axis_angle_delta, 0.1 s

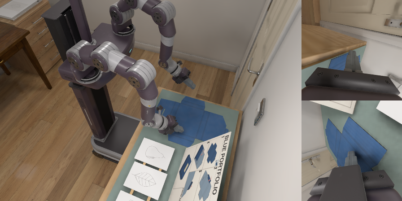R 529 -163 29, 64 39 -66, -50 -45 -74, 0. L 515 111 74, 78 0 -62, 62 -1 78, 0. Base. Camera 623 -752 1012, -25 57 -79, 93 37 -2

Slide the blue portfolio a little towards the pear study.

right position: -1.6 -0.3 -0.3; rotation: -0.36 0.93 0.00 0.8
left position: 0.0 0.0 0.0
base: 0.0 0.0 0.0
